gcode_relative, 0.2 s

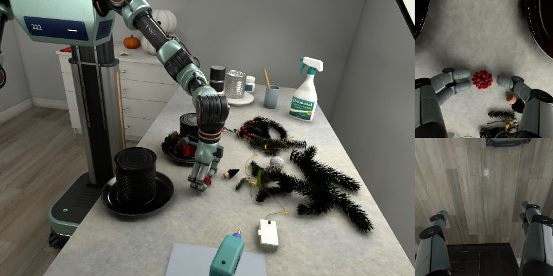R 544 -237 -7, 0 0 -100, 0 100 0, 126, tips 0 -75 146, 12 74 147, -12 74 147. L 466 615 2, 0 0 -100, -94 34 0, 41, tips 0 29 130, 12 -29 131, -12 -29 131. Camera 1108 673 505, -87 -9 -48, -13 99 7

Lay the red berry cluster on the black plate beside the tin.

T2 G91 G1 X0.0 Y-0.4 Z-1.2 A0.0 B0.0 C0.0 S41.4
